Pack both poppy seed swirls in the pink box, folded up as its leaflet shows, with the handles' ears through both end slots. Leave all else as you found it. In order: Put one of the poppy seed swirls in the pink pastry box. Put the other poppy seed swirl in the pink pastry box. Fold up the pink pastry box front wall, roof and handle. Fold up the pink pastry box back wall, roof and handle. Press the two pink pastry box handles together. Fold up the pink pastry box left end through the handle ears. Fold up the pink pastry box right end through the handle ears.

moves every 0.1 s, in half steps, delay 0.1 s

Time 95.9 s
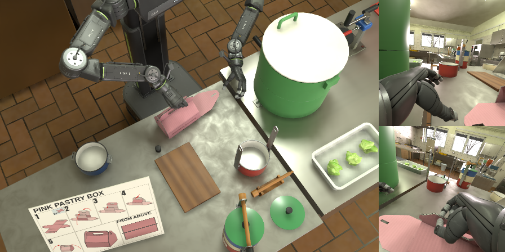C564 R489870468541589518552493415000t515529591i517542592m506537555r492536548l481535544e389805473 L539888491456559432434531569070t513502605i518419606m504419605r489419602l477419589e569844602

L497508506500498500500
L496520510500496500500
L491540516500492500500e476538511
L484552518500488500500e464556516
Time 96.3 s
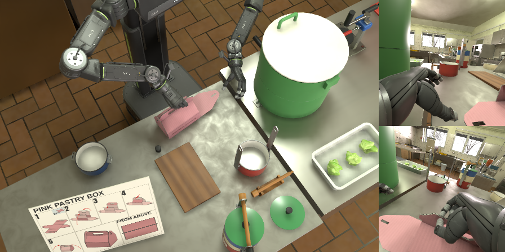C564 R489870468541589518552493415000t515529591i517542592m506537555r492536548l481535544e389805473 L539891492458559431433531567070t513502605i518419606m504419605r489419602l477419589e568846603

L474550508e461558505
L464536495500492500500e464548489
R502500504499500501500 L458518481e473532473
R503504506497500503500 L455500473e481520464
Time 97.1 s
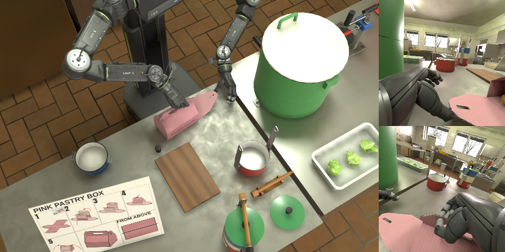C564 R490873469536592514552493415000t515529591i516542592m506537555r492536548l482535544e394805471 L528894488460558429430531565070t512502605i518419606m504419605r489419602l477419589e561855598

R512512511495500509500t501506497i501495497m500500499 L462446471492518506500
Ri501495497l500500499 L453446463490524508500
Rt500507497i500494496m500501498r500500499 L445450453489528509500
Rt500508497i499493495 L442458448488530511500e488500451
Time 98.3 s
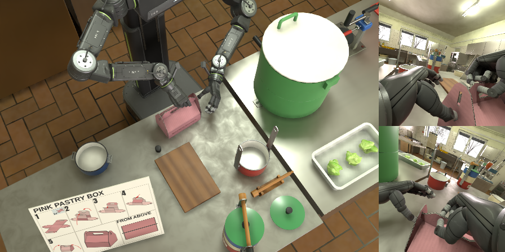C564 R492874470532594512553493415000t514529590i516542591m506538553r492536547l481535543e397805470 L506879470434544439450534580070t513502605i518419606m504419605r489419602l477419589e554856582

hold
Lt501499500
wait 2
Rt501504498i501496498 L500498503
Rt499500500i500499500 L503494506
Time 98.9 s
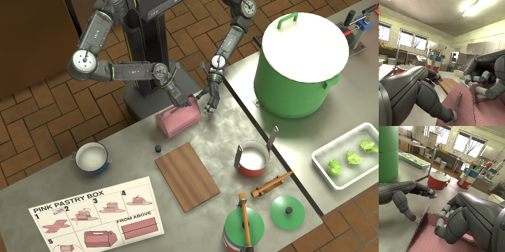C564 R492874470532594512553493415000t514529590i516542591m506538553r492536547l481535543e397805470 L506879469434544440450534580070t512502604i518419606m504419605r489419602l477419589e554856581

Rt500499500i500501500 L509490511
Rt500498500i500502500 L515486516t502499500
Rt500498500i499503500 L519482520t500500501
R499504504t500497500i499503500 L522480523t499501500
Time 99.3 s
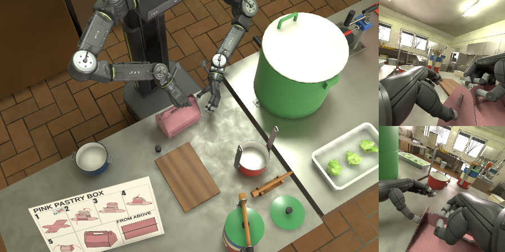C564 R492874470532594512553493415001t514527589i516544591m506538553r492536546l481535543e397805470 L508877471434544439450534580069t514501605i518419606m504419605r489419602l477419589e556855583

R497496503t499492501i498512500m500499504r500499502l500500502 L523474526
R496486502t499487501i498517501m500498506r500498507l500499503 L524468533
R493462499t499486502i498519500m500499506r500497508l501499505 L525452541
R487440494501500496500t499485507i498518504m499500505r500499506l501499504 L527438548
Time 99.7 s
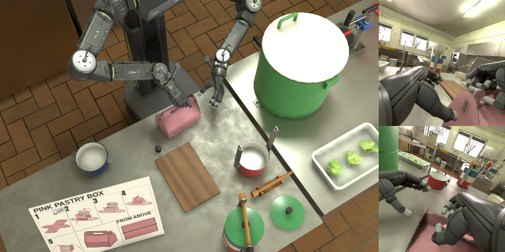C564 R491872470532594512553493415021t513515591i514561592m506536558r492534552l481534546e396804470 L512873476434544439450534579070t513502604i518419606m504419605r489419602l477419589e561851587

R472430486501498487500t499486511i499513506m499500504r500500504l500500502 L522432550
R456428477503498479500t500492506i500508505m500500503r500500502l500500501e409488539 L518434546e544440529
R436434466503496467500t500497501i500504503r500500501l500500501e381508560 L509440538
R424442459505496459500t500501497l501499502 L503446532
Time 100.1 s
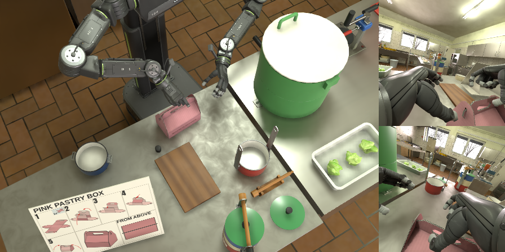C564 R486861466541590514553489416040t513502599i513574598m505536562r492534555l482533549e383802476 L515862483434544439449534579070t513502604i518419606m504419605r489419602l477419589e569842592

R417448455506494454500l501500501 L500450530
R417450455506496454500t500500499 L500454527
R432458462504496460500 L501462523
R448468472503498470500 L501472517
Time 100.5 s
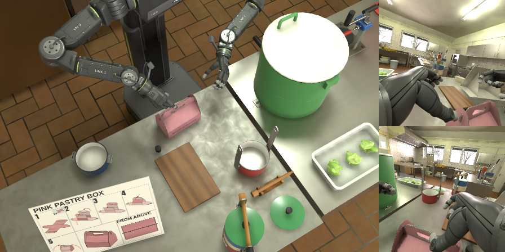C564 R474853459560578518551480417040t513503597i513575598m505536562r492534555l482533550e364808489 L515855487434544439450534579070t513502604i518419606m504419605r489419602l477419589e572836595

R469480483502498480500
R485488492501500490500 L502492507
hold
hold
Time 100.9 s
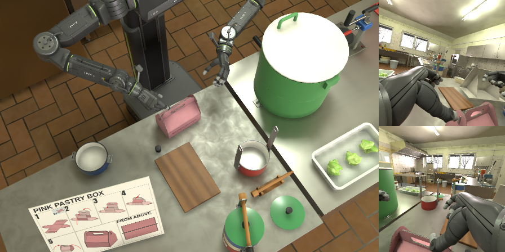C564 R470850457566572519550476417040t513503597i513575598m505536562r492534555l482533550e361809494 L515853488434544439450534580070t513502604i518419606m504419605r489419602l477419589e573834595

hold
hold
hold
hold
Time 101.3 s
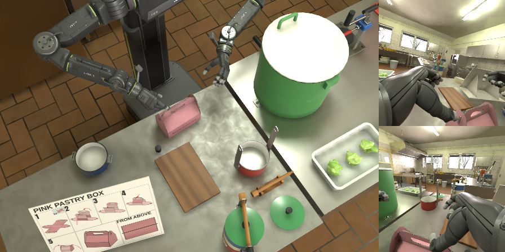C564 R470850457567572519550476417040t513503597i513575598m505536562r492534555l482533550e361809494 L515853488434544439450534580070t513502604i518419606m504419605r489419602l477419589e573834595

hold
hold
hold
hold
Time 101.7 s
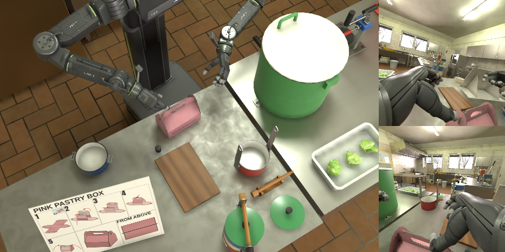C564 R470850457567572519550476417040t513503597i513575598m505536562r492534555l482533550e361809494 L515853488434544439450534580070t513502604i518419606m504419605r489419602l477419589e573834595

done
